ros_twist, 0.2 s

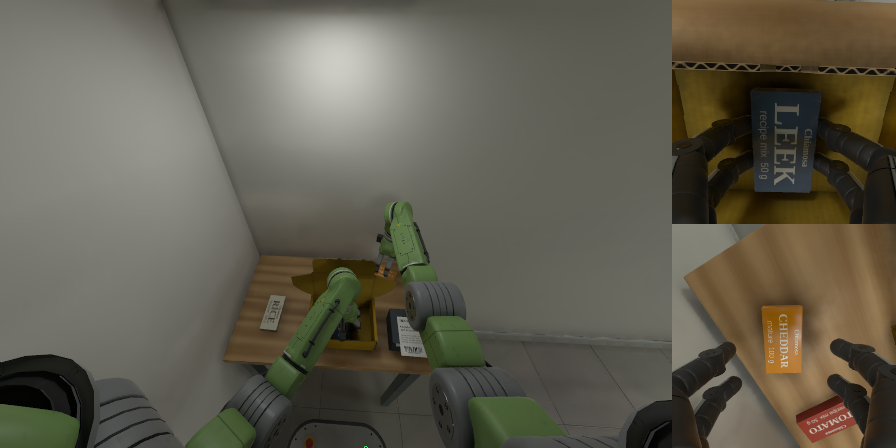R 648 -158 947, 0 0 -100, -90 43 0, 84, tips 18 -50 146, 18 50 147, -18 50 147, -18 -50 147. L 426 4 885, -1 0 -100, -2 100 0, 49, tips 18 33 146, 18 -32 146, -18 -32 146, -18 32 146. Base. Camera 117 4 1663, 72 4 -70, 6 -100 0

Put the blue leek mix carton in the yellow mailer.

right_twist: {linear: {x: 0.000, y: 0.000, z: 0.000}, angular: {x: 0.00, y: 0.00, z: 0.00}}
right_gripper: {position: 0.084}
right_thumb: {thumb_x: 0.000, thumb_y: 0.000, thumb_z: 0.000}
right_index: {index_x: 0.000, index_y: 0.000, index_z: 0.000}
right_middle: {middle_x: 0.000, middle_y: 0.000, middle_z: 0.000}
right_ring: {ring_x: 0.000, ring_y: 0.000, ring_z: 0.000}
left_twist: {linear: {x: 0.001, y: 0.003, z: -0.020}, angular: {x: 0.00, y: 0.00, z: 0.00}}
left_gripper: {position: 0.035}
left_thumb: {thumb_x: 0.000, thumb_y: 0.000, thumb_z: 0.000}
left_index: {index_x: 0.000, index_y: 0.000, index_z: 0.000}
left_middle: {middle_x: 0.000, middle_y: 0.000, middle_z: 0.000}
left_ring: {ring_x: 0.000, ring_y: 0.000, ring_z: 0.000}
cmd_vel: {linear: {x: 0.000, y: 0.000}, angular: {z: 0.00}}
